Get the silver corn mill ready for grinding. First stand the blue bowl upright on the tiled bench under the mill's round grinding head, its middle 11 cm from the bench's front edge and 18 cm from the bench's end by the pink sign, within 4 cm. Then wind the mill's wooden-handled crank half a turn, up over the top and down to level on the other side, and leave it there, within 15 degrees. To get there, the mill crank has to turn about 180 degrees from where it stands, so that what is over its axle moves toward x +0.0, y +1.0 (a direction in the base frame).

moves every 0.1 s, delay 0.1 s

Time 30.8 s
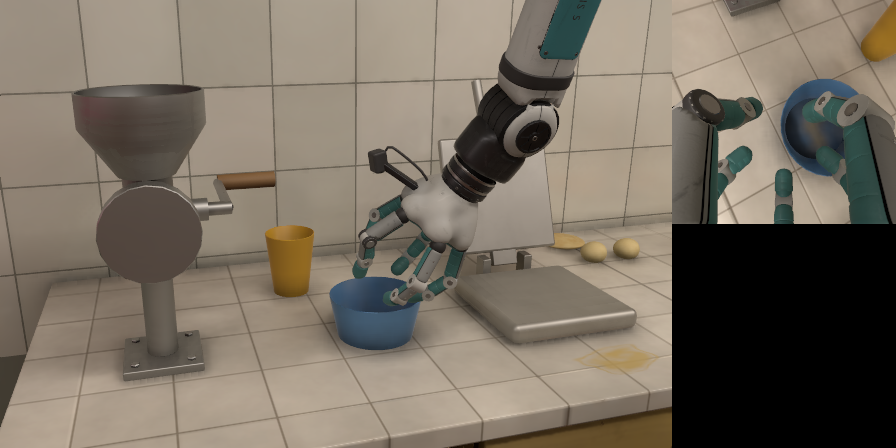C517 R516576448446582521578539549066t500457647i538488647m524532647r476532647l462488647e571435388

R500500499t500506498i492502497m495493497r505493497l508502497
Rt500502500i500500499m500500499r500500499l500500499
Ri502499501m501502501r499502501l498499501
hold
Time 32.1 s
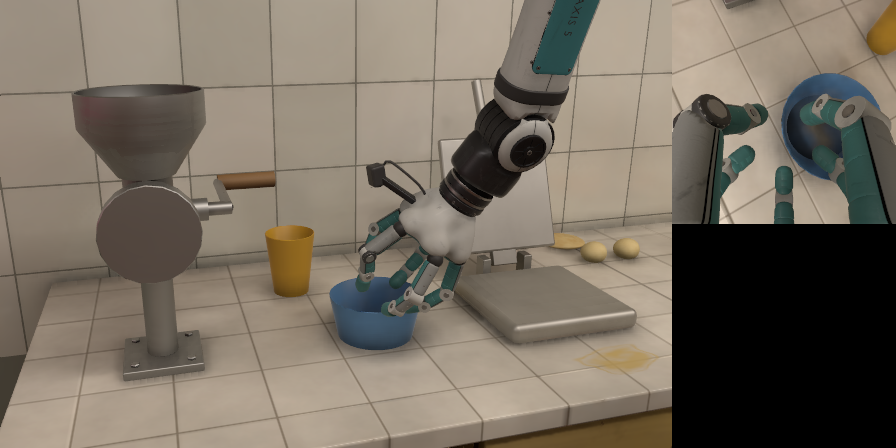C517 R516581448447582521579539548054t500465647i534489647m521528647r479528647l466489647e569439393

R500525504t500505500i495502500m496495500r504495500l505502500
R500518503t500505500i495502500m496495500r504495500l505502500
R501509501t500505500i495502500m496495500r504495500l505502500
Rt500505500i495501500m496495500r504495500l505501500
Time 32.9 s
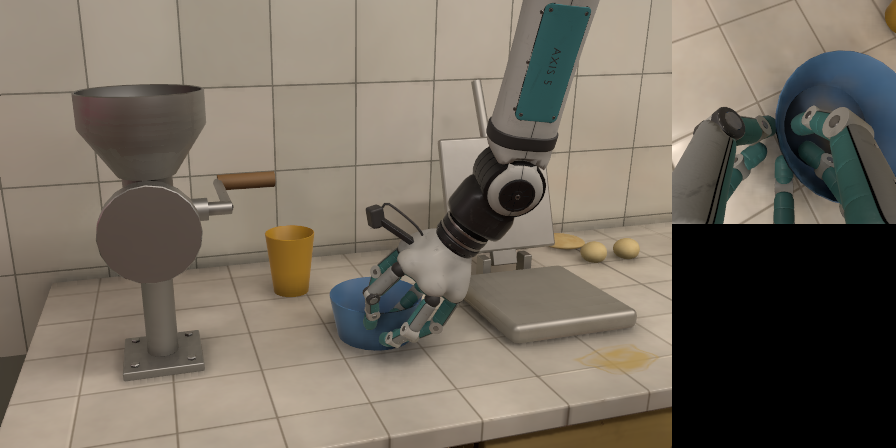C517 R516593450447582521579539548027t500478647i523492647m512517647r487517647l477492647e566448401

Rt500506500i495502500m496494499r504494499l505502500
R500499499t500506499i494502499m496495499r504494499l506502499
Rt500506500i494502500m497496500r504495500l506502500
Rt500505500i495502500m499500500r501500499l505502500
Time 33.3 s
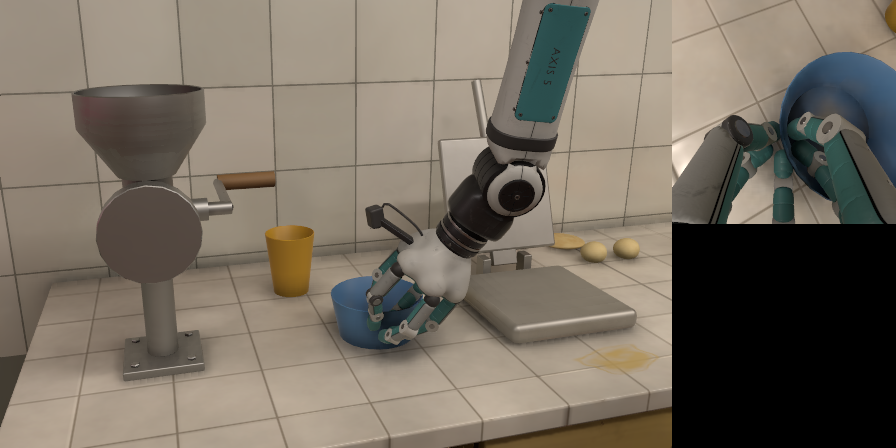C517 R516593450447582521579539548013t500485647i517495647m509511647r491511647l483495647e565448401

Rt500505500i499500500l505502500
Rt500506499l506502499
Rt500507499l506502499
Rl507502500
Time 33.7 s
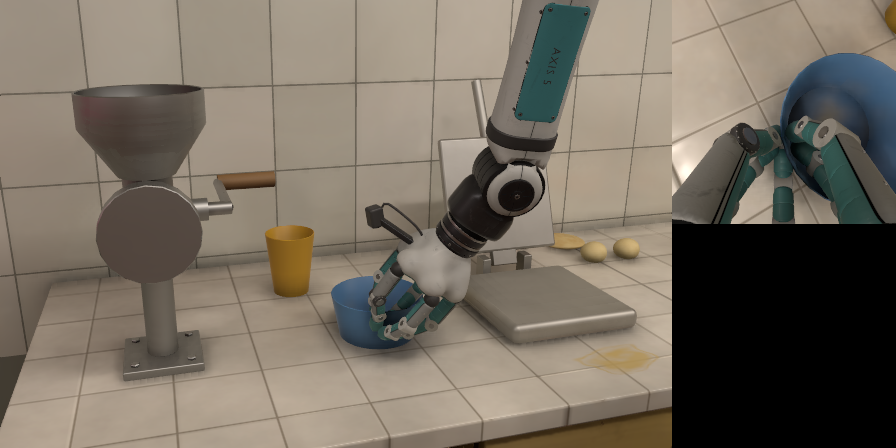C517 R516593450447582521579539548010t500490648i515496647m509511647r491511647l488497647e565448401

Rl508502501
Rt500505497i494501497m496495497r503496498l508501497
Rt500509494i488503494m492490493r506491494l512502490
Rt500513492i483504491m489486490r509487491l517503486
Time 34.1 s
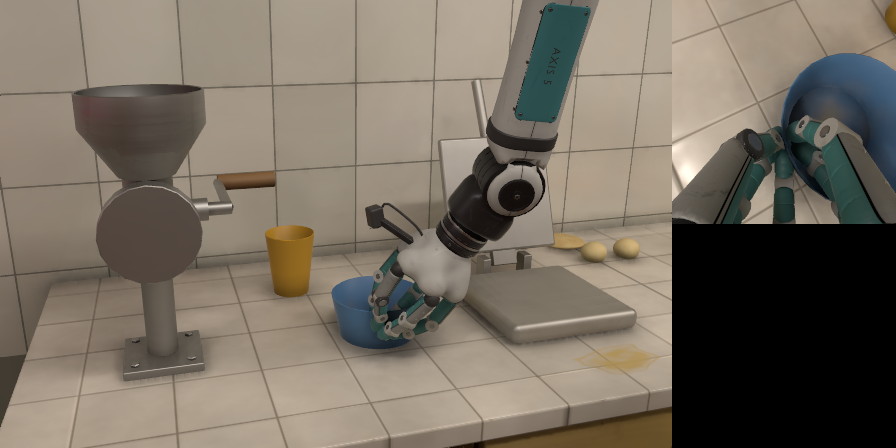C517 R516593450447582521579539548009t500491648i515496647m509511647r492512647l491499650e566448401

R500495499t500513492i484504491r509487491
R500491499i485503491
R500487499l516503489
R500484499
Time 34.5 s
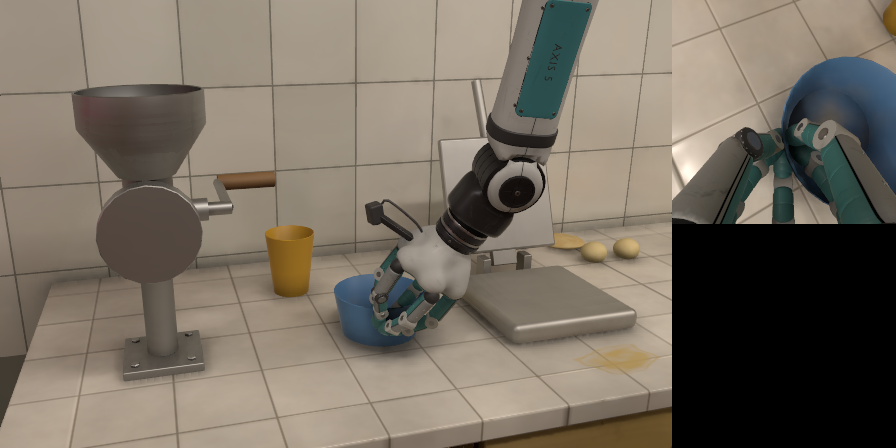C517 R516592450447582521579539548006t500493647i513498646m507510646r491510646l491499647e566447400

R500487499
R501491499
R501495499
hold
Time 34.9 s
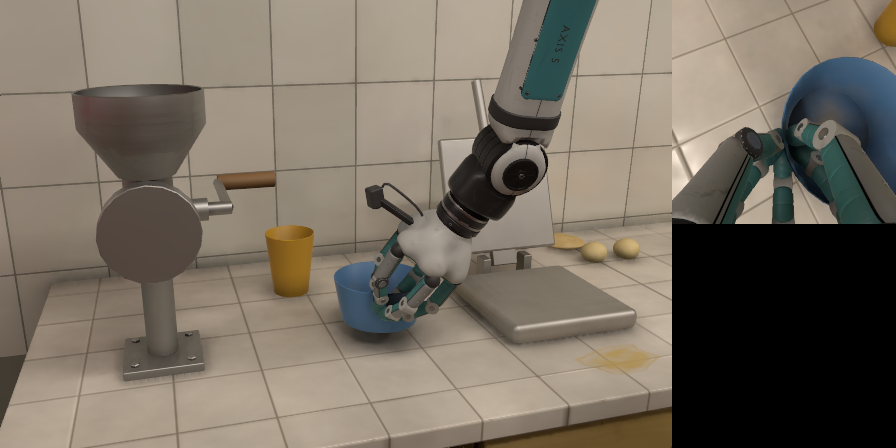C517 R516587450447582521579539548006t500493647i513498646m507510646r491510646l491499647e567443397

hold
R495497489500498500500
R489495478500495500500
R483493468501492500500
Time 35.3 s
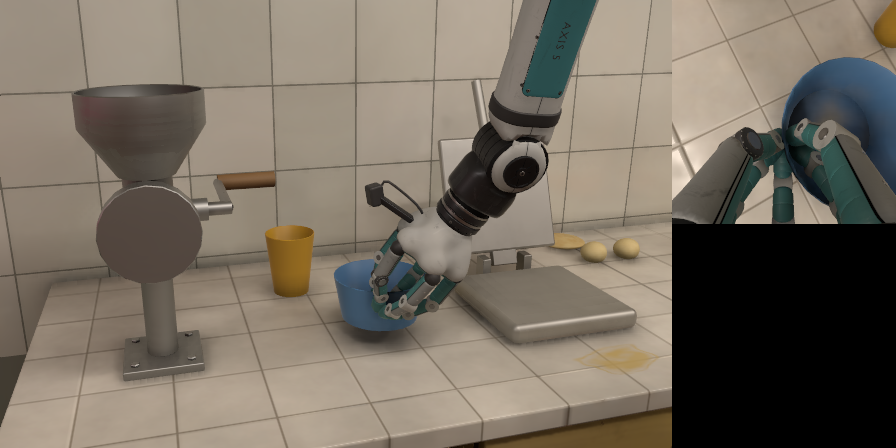C517 R515586449447582520578539549006t500493647i513498646m507510646r491510646l491499647e567442396

R477492462501490500500
R473493458500488500500
R470494457500486500500
R466495459500485500500
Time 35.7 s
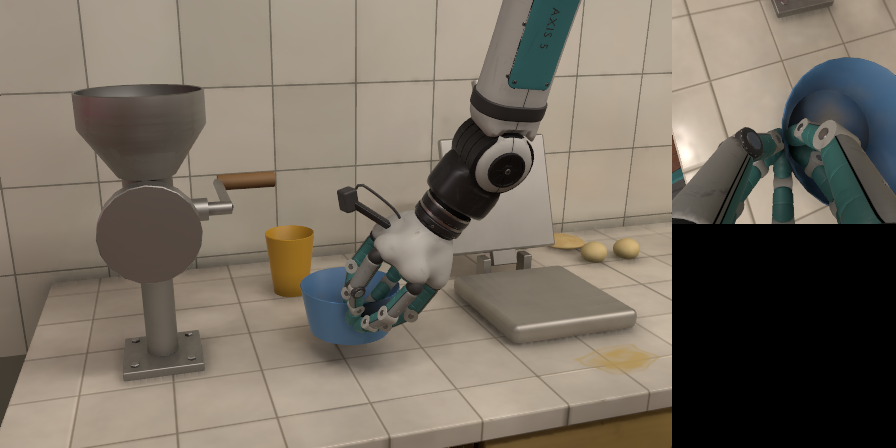C517 R505583433445582513570538560006t500493647i513498646m507510646r491510646l491499647e563439389

R463497462500484500500
R460500467500484500500
R458503471500484500500
R456506476500485500500
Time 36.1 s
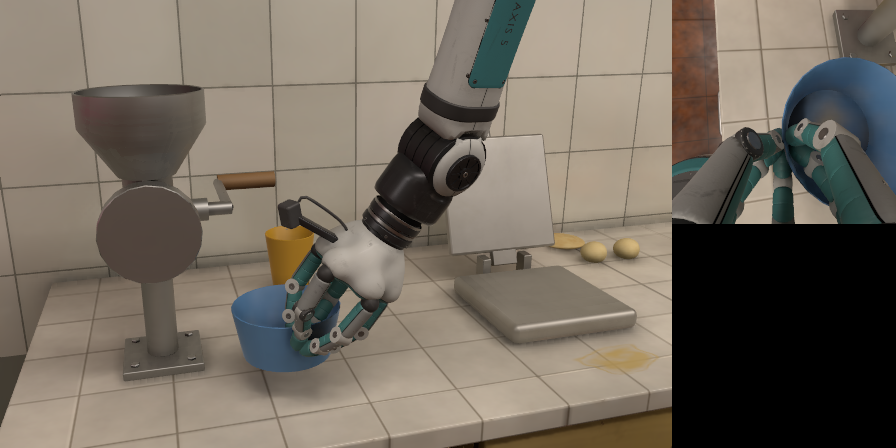C517 R489582416444583500555537575006t500493647i513498646m507510646r491510646l491499647e554439383

R457507482500487500500
R461509487500489500500
R467511492500492500500
R475512496500494501500
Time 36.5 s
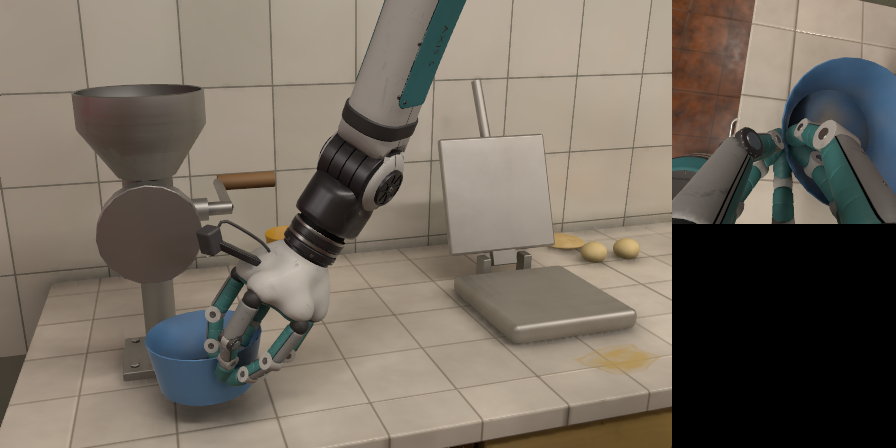C517 R469586407446583488538537585006t500493647i513498646m507510646r491510646l491499647e543446382

R483512498500496501500
R492510499500498501500
R498507499
R501503500
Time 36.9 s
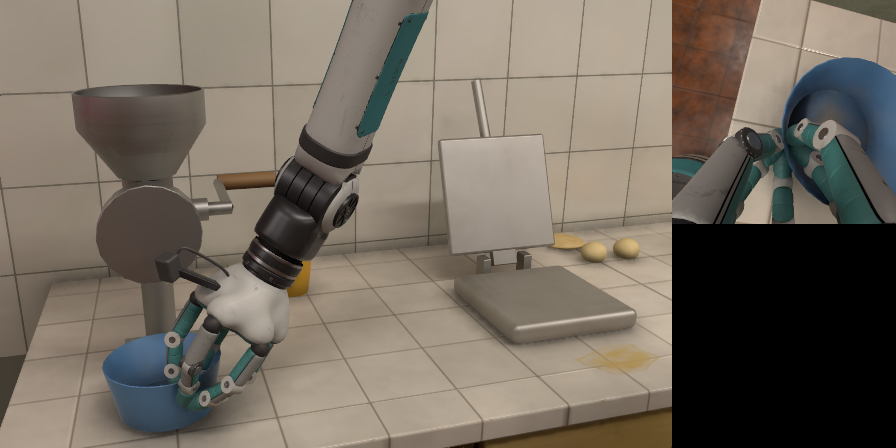C517 R461592406446583484533537587006t500493647i513498646m507510646r491510646l491499647e537453383

R502500500
hold
hold
hold
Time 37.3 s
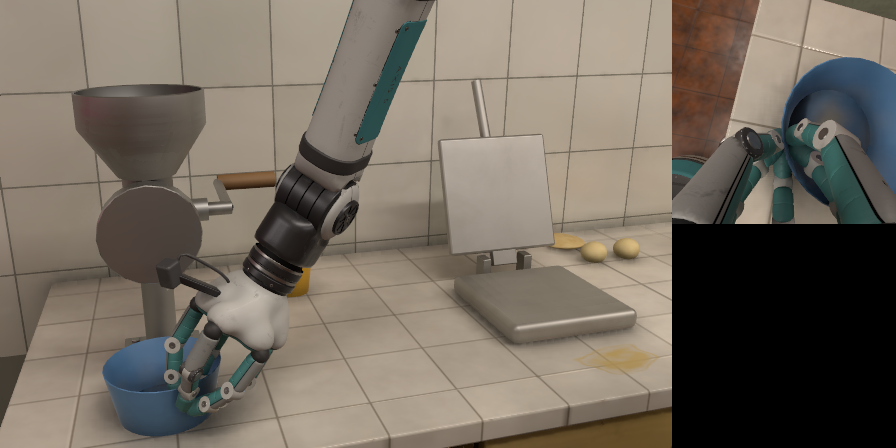C517 R461593406446583484532537587006t500493647i513498646m507510646r491510646l491499647e536454384

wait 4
Rt500509494i488502493m493489492r508490493l513502491
Rt500498498i497499497m499498497r502498497l502499496
Rt500487501i508495500m506508500r496508500l489495499
Rt500485500i511495501m508511501r493511501l485494500
Rt500486500i512494501m508512501r494511502
Ri507497501m505507501
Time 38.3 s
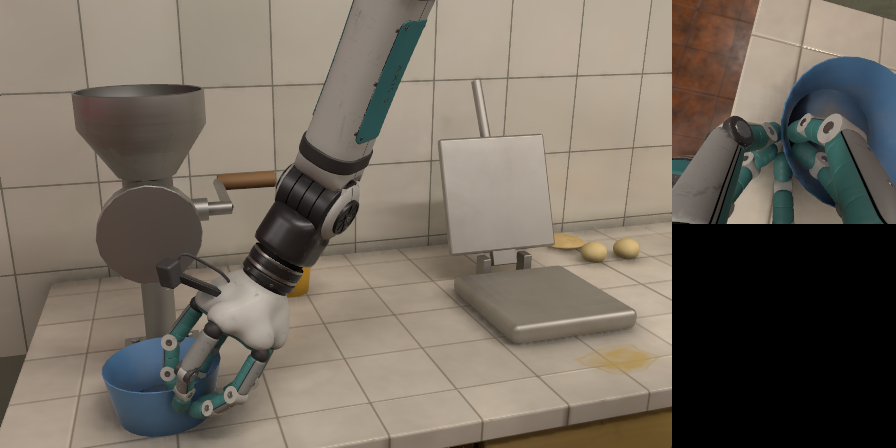C517 R461593406446583485532537587021t500482647i518494646m511515646r488515645l484495645e536454384

Rt500496500r499503501
hold
Rm500499500
R502498499
R502495499r500499500
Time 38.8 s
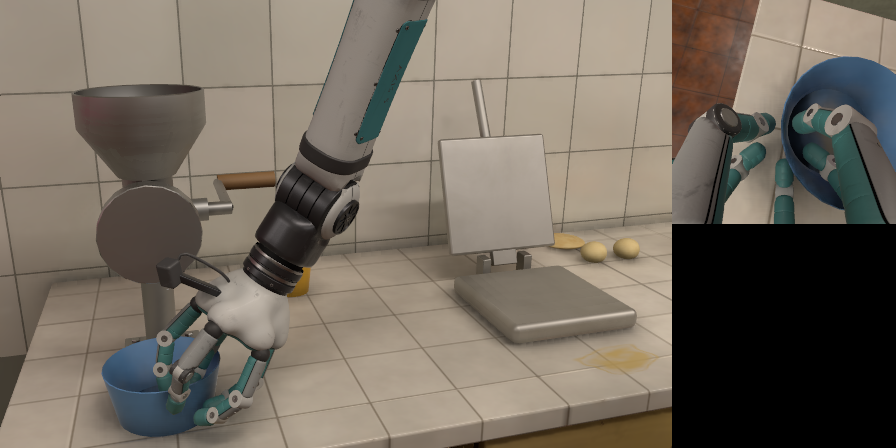C517 R461593406446583485532537587037t500474647i525492647m516521647r485522647l476492647e536454384

R503491498
R504484497
R504476496
R507474496500499500500
